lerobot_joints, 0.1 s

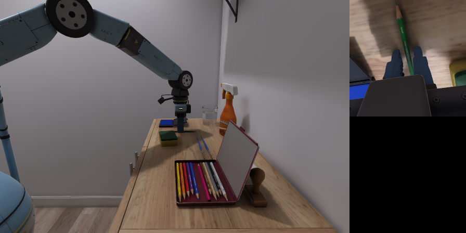R joints -71 57 12 66 -11 58 38, 352 812 14, 0 0 -100, 71 -71 0, 20. Camera 918 214 292, -69 68 -25, 71 71 -1
{"j1.pos": -70.8, "j2.pos": 56.9, "j3.pos": 11.6, "j4.pos": 66.1, "j5.pos": -11.4, "j6.pos": 58.1, "j7.pos": 38.4, "grip.pos": 21}

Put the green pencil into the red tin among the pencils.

{"j1.pos": -70.8, "j2.pos": 57.0, "j3.pos": 11.6, "j4.pos": 66.1, "j5.pos": -11.4, "j6.pos": 58.1, "j7.pos": 38.4, "grip.pos": 0}
